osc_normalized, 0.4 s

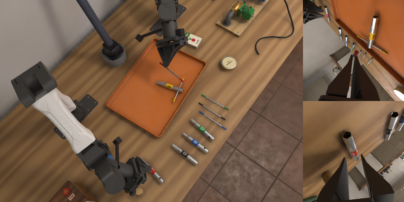R 424 -287 32, 64 33 -69, 11 85 51, 31. L 245 55 112, 63 -55 -55, 6 74 -67, 5. Camera 583 -318 947, -31 25 -92, 77 64 -9

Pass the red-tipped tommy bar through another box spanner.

[0.004, 0.069, -0.066, 0.018, -0.002, 0.024, 0.18, 0.000, 0.000, 0.000, 0.000, 0.000, 0.000, 0.89]
